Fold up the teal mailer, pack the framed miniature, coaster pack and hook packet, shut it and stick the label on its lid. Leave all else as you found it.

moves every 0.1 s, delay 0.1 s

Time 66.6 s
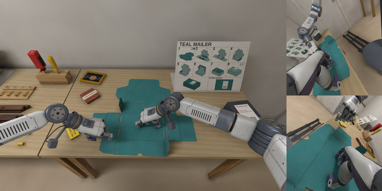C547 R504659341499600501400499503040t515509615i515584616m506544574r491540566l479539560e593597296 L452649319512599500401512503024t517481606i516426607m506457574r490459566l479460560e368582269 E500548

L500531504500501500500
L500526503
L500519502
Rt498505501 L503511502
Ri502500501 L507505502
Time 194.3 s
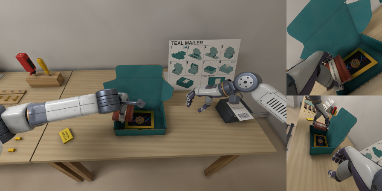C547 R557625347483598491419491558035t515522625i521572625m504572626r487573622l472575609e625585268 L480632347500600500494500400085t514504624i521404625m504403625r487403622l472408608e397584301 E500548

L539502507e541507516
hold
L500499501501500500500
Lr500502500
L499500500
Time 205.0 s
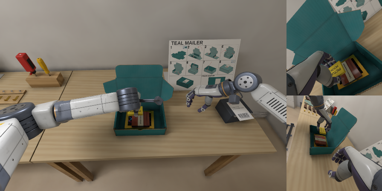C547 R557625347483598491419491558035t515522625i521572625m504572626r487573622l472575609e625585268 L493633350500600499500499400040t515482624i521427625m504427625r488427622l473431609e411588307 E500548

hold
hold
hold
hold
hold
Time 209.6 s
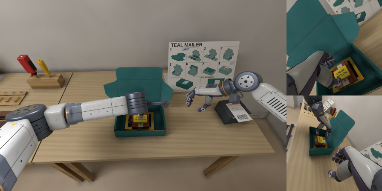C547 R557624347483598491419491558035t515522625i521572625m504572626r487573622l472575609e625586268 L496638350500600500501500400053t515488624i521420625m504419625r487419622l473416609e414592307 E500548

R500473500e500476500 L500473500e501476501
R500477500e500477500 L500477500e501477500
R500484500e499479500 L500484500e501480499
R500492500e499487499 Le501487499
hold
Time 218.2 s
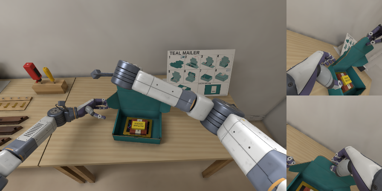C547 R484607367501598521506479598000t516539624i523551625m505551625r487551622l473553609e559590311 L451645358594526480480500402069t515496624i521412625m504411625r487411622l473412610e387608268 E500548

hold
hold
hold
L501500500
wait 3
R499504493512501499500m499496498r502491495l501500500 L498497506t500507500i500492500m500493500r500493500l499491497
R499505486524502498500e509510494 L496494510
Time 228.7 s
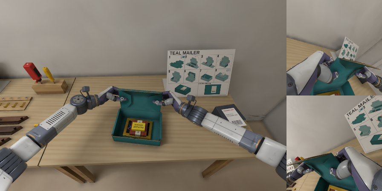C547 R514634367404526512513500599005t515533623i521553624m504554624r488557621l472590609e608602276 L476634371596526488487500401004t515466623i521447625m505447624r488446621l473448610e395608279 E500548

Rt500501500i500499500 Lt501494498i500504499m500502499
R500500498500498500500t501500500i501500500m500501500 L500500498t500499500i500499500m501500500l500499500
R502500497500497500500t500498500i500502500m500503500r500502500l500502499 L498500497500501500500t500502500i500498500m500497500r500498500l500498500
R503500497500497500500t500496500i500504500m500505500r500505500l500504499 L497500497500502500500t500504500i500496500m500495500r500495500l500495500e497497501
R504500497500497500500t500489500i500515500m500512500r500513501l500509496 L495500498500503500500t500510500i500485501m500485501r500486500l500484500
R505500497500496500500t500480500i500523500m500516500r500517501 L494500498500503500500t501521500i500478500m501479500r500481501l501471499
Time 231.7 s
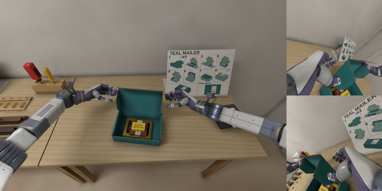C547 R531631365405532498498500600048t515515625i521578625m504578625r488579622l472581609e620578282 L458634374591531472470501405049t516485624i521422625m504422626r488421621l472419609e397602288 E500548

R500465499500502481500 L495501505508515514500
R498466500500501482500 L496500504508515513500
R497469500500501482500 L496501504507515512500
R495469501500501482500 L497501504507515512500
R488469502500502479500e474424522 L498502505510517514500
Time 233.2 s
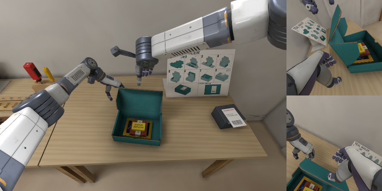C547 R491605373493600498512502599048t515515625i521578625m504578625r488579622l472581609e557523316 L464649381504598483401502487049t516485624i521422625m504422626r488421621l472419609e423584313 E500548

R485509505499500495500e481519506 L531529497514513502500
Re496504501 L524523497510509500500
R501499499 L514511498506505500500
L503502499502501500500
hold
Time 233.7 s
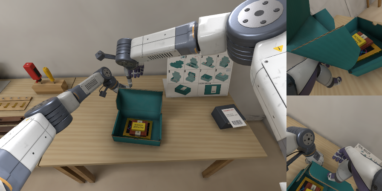C547 R485608375500600497512503599048t515515625i521578625m504578625r488579622l472581609e552528318 L474659381500600500400500503049t516485624i521422625m504422626r488421621l472419609e427589311 E500548

hold
hold
hold
R501499500 L501499500
R501499500 L500499500
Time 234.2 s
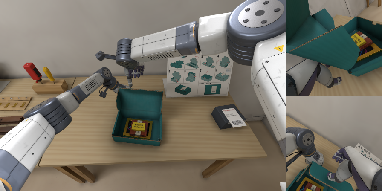C547 R486608375500600497512503599048t515515625i521578625m504578625r488579622l472581609e553528318 L475659381500600500400500503049t516485624i521422625m504422626r488421621l472419609e427589311 E500548

L500499500
hold
hold
R500501499
R500504495
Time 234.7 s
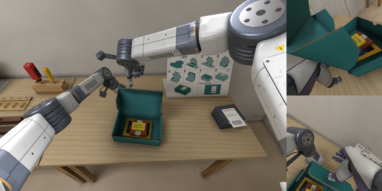C547 R486608375500600497512503599048t515515625i521578625m504578625r488579622l472581609e553528318 L475659381500600500400500503049t516485624i521422625m504422626r488421621l472419609e426589311 E500548

R500507489500501500500e505507502
R499508479e509508502
R498508470 L501500499
R496510462501500500500 L504502493
R495514457502500500500e503509502 L507504487e487504495
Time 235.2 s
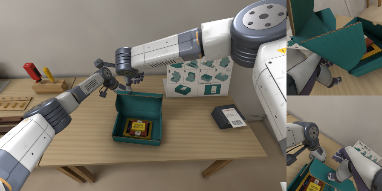C547 R485611366500600497513503599047t515516625i521578625m504578625r488579622l472581609e555530318 L475659380500600500400500503049t516485624i521422625m504422626r488421621l472419609e426589311 E500548

R494520454504500499500e499515503 L509505484e486505494
R494526454506500499500e493519504 L509505484500501500500
R494533456508500499500t500498500e489529505 L510506484
R495534462508500499500e489537505 L509505485
R497523476505500499500e492528503 L506503490
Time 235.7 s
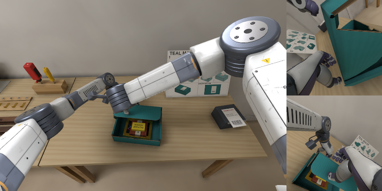C547 R482623344501600507513493599047t515516624i521578625m504578625r488579622l472581609e554537320 L479662373500600500400500504049t516485624i521422625m504422626r488421621l472419609e420592308 E500548

Rt500498500 L502502496
R500502500
R500502500500500500500
hold
hold
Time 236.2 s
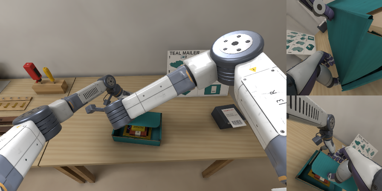C547 R482627340501599511513489599049t515514624i521578625m504578625r488579622l472581609e552544321 L480662371500600500400500504049t516485624i521422625m504422626r488421621l472419609e418593307 E500548

R499510496503500500500e499514501
R499520492507500499500t501500500e496530500
R499526492509499499500e496537500
R500525496509499499500t501502500e495536498
R500522501509500499500i500499500r500497500l500496500e493529497
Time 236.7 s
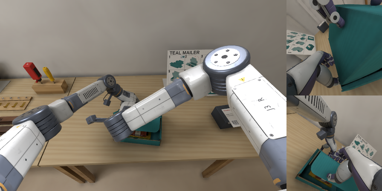C547 R481634338502598521512479597052t515512624i521579625m504579625r488579622l472581609e550556321 L480662371500600500400500504049t516485624i521422625m504422626r488421621l472419609e418593307 E500548

R501521503508500499500t500508500i500497500m500498500r500494500l500494500e496526497
R501518506508500499500t501510499i500496499e496525496
R501517507507501499500r500499500e498523496
R501516507507501499500t501510499i500498500r500499500e498520496 Lt500499500
R501516505506500499500e499519496
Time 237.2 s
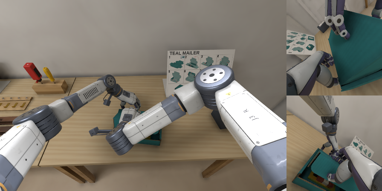C547 R482642340504595532512468594049t515513624i521576625m504577625r488575622l472575609e548566319 L480662371500600501400500504048t515485624i521422625m504422626r488421621l472419609e419593307 E500548

R501514502506500499500t501508500e499520495
R500513500505500500500i500498500e499519495
R500513498504500500500t500505500i500499500e500518495
R500512498t500503500i500500501e500517495 Li501500500
R500508499i500501500e501511496 Lt501500500
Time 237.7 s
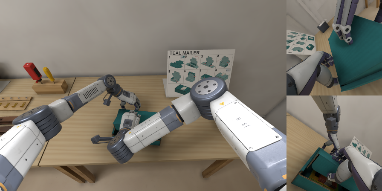C547 R482648339505592540511460591048t515514625i521576625m504578625r488574622l472575609e548575317 L480662371500600500400500504048t514485624i521422625m504422626r488421621l472419609e419593307 E500548

Rt501503500m501500500
R501502502500500500500 Lt502500500
Rm500499500
Rt500510499i500498500
R501502500496501501500t500511499m500498500
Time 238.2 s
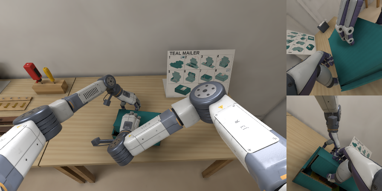C547 R482649339505591540511459591051t515511625i521577625m504578625r488574622l472575609e548578316 L480662371500600500400500504048t515485624i521422625m504422626r488421621l472419609e419593307 E500548

R501502496488501501500
R500503493482500502500t501509499m500497499
R500505492480500502500t501507499i500497500
R500507492480500503500t500505500i500498500m499496499e513496502
R500510494480500503500i500497500m500496500r500499500l500499500e512498501
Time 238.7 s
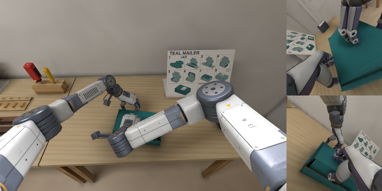C547 R481651335503598519512481597047t516517624i521577625m504580625r488574622l472575609e552577316 L480662371500600500400500504048t515485624i521422625m504422626r488421621l472419609e419593307 E500548

R499511497482500502500i500499500m500498500r500505500l500506500
R500511499485500502500t500496500i500502500m501500500
R500508500490500501500m500501500
R500505500495500501500t500497500i500502500
hold
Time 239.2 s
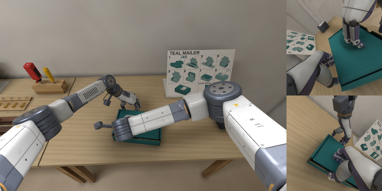C547 R481655333499600494512506599047t515516624i521578625m504578625r488578622l472581609e557578316 L480662371500600500400500504048t516485624i522422625m504422626r488421621l472419609e418593307 E500548

hold
Lt500500501
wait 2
Re503511496 Lt500499500
Re508527489
Re511540482 Lt500499499i499500500
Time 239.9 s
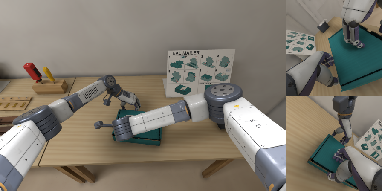C547 R481655333499600493512507599048t515515624i521579625m504578625r488579622l472581609e559582315 L480662371500600500400500504048t515485625i522422625m504422626r488421621l472419609e419593307 E500548

Re510545477
Re507545474
Ri501500501e503544472 Lt500501500
Re500542470
Re496540468
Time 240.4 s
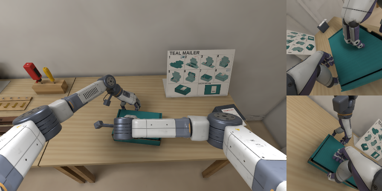C547 R481655333499600493512507599048t515515624i521578626m504578625r488579622l472581609e562599305 L480662371500600500400500504047t515484624i521422625m504422626r488421621l472419609e418593307 E500548

Re493538465
Re490535464
Re486532463
Re483530461
Ri500501499e480527460
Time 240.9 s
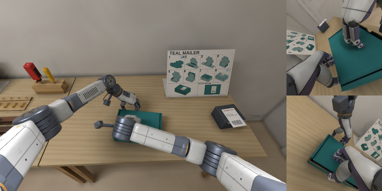C547 R481655333498600493512507599048t515515624i521578626m504578625r488579622l472581609e557620285 L480662371500600500400500504048t515485624i521422625m504422626r488421621l472419609e418593307 E500548

Re477524460
R500494500t500505500i500495500m500490500r500495500l500494500e478517469 L498494502t500489500i500511500m500511500r500510500l500510500
R501477500i500490500e484506487 L495480506t500496500i500502500m500501500r500506500l500506500
R508464501502500499500t500505500i500494500m500495500r500495500l500494500 L492469508500499500500t501485498i500507499m500504499r500506500l500506500
R522465501504499499500t500504500i500495500m500498500r500494500l500495500 L492466506t502474493i500513497m500507498r500505500l500505500
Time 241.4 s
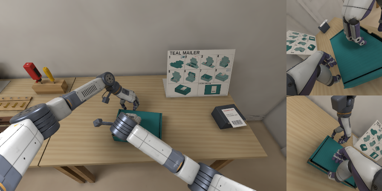C547 R481649333499600493512507599036t515519624i521571625m504570625r488574622l472576609e549627273 L479657372500600501400500504037t515478624i521427625m504426626r488428621l472426609e418591307 E500548

R539475500507498500500t500504500m500499500 L491470500500500500500t500497500i500505500m500505500
R554485500509497501500t500504500 L492474494500501500500t499506502i500501501m500504501
R564492500511497500500t500506499i500497500m500498500e567501483 L491477489500502500500t499504502i500499501m500500501
R567494500511497500500t500502500i500499500m500499500 L492480486500502500500t501486496i500507498m500504499
R567495501511497500500 L491482483499502500500t500502500i501500500m500502499
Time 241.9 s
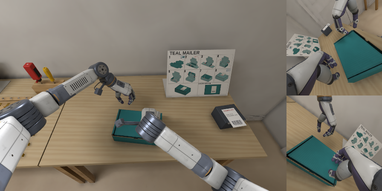C547 R505639333499600508508492599027t515526624i521567625m504568625r488569622l472571609e568627270 L475643370500600501400500505020t515469624i521434625m504432625r488433621l472431609e409586307 E500548

R567495501511496500500i500501500m500501500 L490483482499502500500i500498501m500501500
R567495500511496500500e574474465 L490483482500503500500
R566494500511496500500e573464463 L491483483500503500500
R567494501512497500500e569456460 L491482483499503500500
R568495501512497500500e564447458 L491482483499502500500
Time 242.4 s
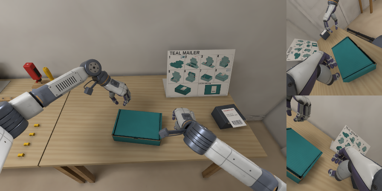C547 R539636334497596527501473596028t515525624i521568625m504569625r488569622l472571609e604617254 L470634362500600501400500509023t515472624i521434626m504434625r488433621l472431609e399583303 E500548

R568495501512497501500 L493486486500502500500
R567494501512497501500 L496492492
R565495501511497500500
R557496501510497500500e528440477
R552496501509497500500e519447485
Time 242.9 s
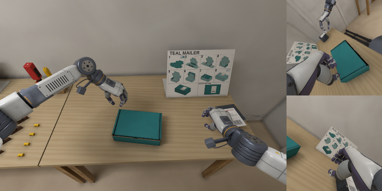C547 R572633335495589546497454589028t515525624i521568625m504569625r488569622l472571609e631587234 L467629357500600501401500512023t515472624i521434626m504434625r488433621l472431609e393581300 E500548

R548497501508497500500e511463482
R546497501508497500500
R548497500508497501500
R556495500510497500500
R564495500511498500500
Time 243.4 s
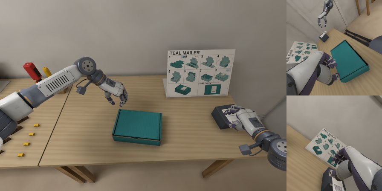C547 R596631336491581557492442581028t515525624i521568625m504569625r488569622l472571609e635573221 L467629357500600500401500512023t515472624i521434626m504434625r488433621l472431609e393581300 E500548

R568496500511497500500
R564497500511497500500
R541498501508497501500
R517499501
hold
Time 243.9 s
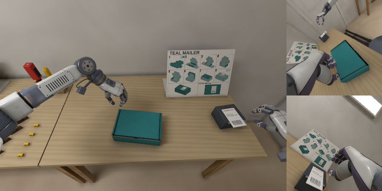C547 R624629336488571570489429570028t515525624i521568625m504569625r488569622l472571609e615603208 L467629357500600501401500512023t515472624i521434626m504434625r488433621l472431609e393581300 E500548

hold
hold
hold
hold
hold
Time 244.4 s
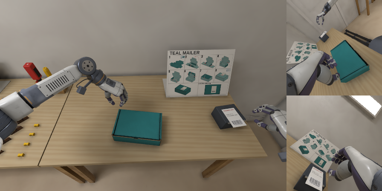C547 R624628336488571570488429570028t515525624i521568625m504569625r488569622l472571609e615603208 L467629357500600501401500512023t515472624i521434626m504434625r488433621l472431609e393581300 E500548

R499500500
hold
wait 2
R500502500 L500502500
R500508500e499509500 L500508500e499504501
R500517500e499518500 L500517500e499513501
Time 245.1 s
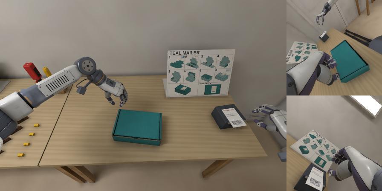C547 R624629336488571570488429570028t515525624i521568625m504569625r488569622l472571609e615604208 L467630357500600501401500512023t515472624i521434626m504434625r488433621l472431609e393581300 E500548

R500524500e499524500 L500524501e500522500
R500526501e498525500 L500526501e501525500
R500525500e498524500 L500525500e500524500
R500520500e501521499 L500519500e499521500
R500511500e503513499 L500511500e499514500
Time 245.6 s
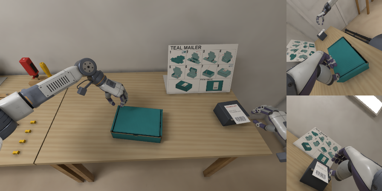C547 R624630336488571570488429570028t515525624i521568625m504569625r488569622l472571609e614605208 L467631357500600500401500512023t515472624i521434626m504434625r488433621l472431609e393581300 E500548

L500503500
hold
hold
hold
R500501500
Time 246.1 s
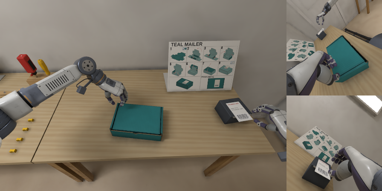C547 R624628336488571570488429570028t515525624i521568625m504569625r488569622l472571609e614604208 L467629357500600501401500512023t515472624i521434626m504434625r488433621l472431609e393580300 E500548

R501504499501500500500
R502513497506501501500
R502522496511501502500
R500527496514500502500
R500526498514500502500
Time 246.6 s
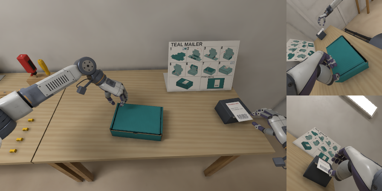C547 R625634335487563577490422562028t515525624i521568625m504569625r488569622l472571609e606613210 L467629357500600501401500512023t515472624i521434626m504434625r488433621l472431609e393580300 E500548

R500524500512500502500
R500520503510501502500
R498514509507500501500
R497509514504500500500
R497504518
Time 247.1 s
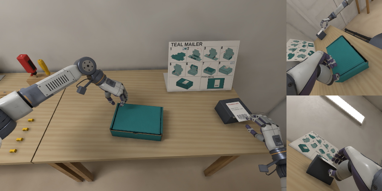C547 R624643338486548587492412547028t515525624i521568625m504569625r488569622l472571609e590626220 L467629357500600501401500512023t515472624i521434626m504434625r488433621l472431609e393580300 E500548

R497502517
R499500511
R500500504
hold
hold
hold
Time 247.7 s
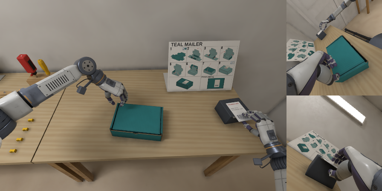C547 R623644343486547587492412547028t515525624i521568625m504569625r488569622l472571609e590627226 L467629357500600501401500512023t515472624i521434626m504434625r488433621l472431609e393580300 E500548

Rt500503500i500498500m500498500r500497500l501497500
Rt500505500i500495500m500495500r500494500l501495500
Rt500505500i500495500l500495500
Rt500505500i500495500m500495500r500494500l500495500
Rt500504500i500495500m500495500r500494500l500495500
Rt500504500i500495500m500495500r500494500l500495500
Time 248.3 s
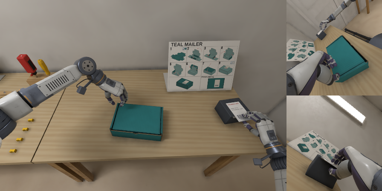C547 R623644343486547587492412547017t515531624i521563625m504563625r488563622l472566609e590627226 L467629357500600501401500512023t515472624i521434626m504434625r488433621l472431609e393580300 E500548

Rt499504500i500494500m500495500r500494500l500495500
Rt499505500i500494500m500495500r500494499l500495500
Rt500505500i500494500m500495500r500494499l500495500
Rt500505500i500500499m500495500l500495500
Rt500505500m500500499r500501500l500495500
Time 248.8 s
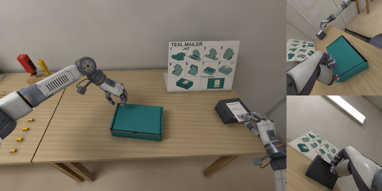C547 R623644343486547587492412547003t515538625i521556626m504556626r488553622l472557609e590627226 L467629357500600501401500512023t515472624i521434626m504434625r488433621l472431609e393580300 E500548

Rt500503499i500495499m500498499r500499500l500494500
Rt501507497i500492499m500496498r500498499
Rt501509496i499490497m500494498
Rt501511496i499491497r500497499
hold
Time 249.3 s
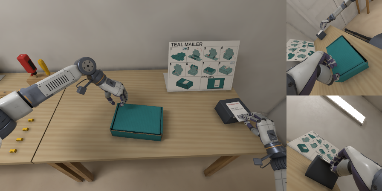C547 R623644343486547587492412546000t515539624i521554626m504555626r488553622l472550609e590627226 L467629357500600501401500512023t515472624i521434626m504434625r488433621l472431609e393580300 E500548

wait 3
Rr501497499
hold
hold
R501495496
R501485492e501498488
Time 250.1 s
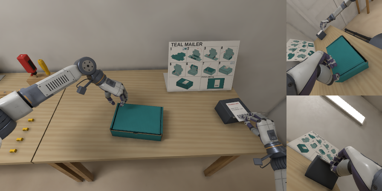C547 R623643343486547587492412546000t515540624i521554626m504554625r488552622l472550609e590627226 L468629357500600501401500512023t515472624i521434626m504434625r488433621l472431609e393580300 E500548

R502473488
R502463486
R499458489
R495459492
R485465494500501501500
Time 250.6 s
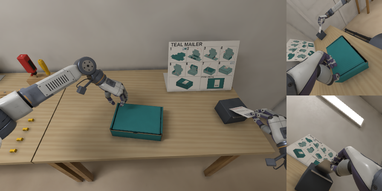C547 R623628338486548587492412547000t515541624i521552626m504554625r488550621l472550609e594623217 L467629357500600501401500512023t515472624i521434626m504434625r488433621l472431609e393580300 E500548

R473473495501502501500
R457483497501504500500
R446491499500504500500i499492497r499501500e478505482
R439497500500504500500e475507484
R437499500500504500500e475506487
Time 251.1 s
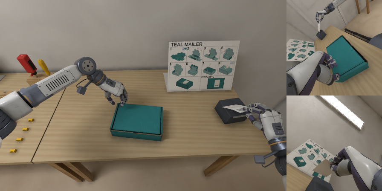C547 R605618337490548587495412547000t515541624i521552626m504554625r488550621l472550609e591621207 L467629357500600501401500512023t515472624i521434626m504434625r488433621l472431609e393580300 E500548

R435499500501505500500e476506490
R435499500501505500500e477506493
R436499501500505500500
R435499501500504500500e475508501
R436499501500504500500e468510503
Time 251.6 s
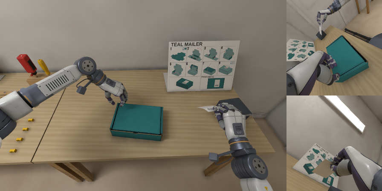C547 R572617337499547588499412547000t515541624i521552626m504554625r487550621l472550609e579624202 L467629357500600501401500512023t515472624i521434626m504434625r488433621l472431609e393580300 E500548

R436498500500504500500e460511504
R436499500499504500500e464510507
R436499501500504500500e479508513
R436499501500504500500e493508521
R437500501500504500500e499510530
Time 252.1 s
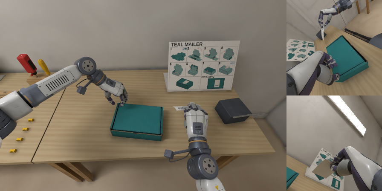C547 R540616338506547588503412547000t515541624i521552626m504554625r487550621l472550609e563629205 L468629357500600501401500512023t515472624i521434626m504434625r488433621l472431609e393580300 E500548

R438502501500504500500e497511536
R440502503500503500500e493510540
R445504505500502500500e492508543
R449507506e493507546
R455509508e492505545
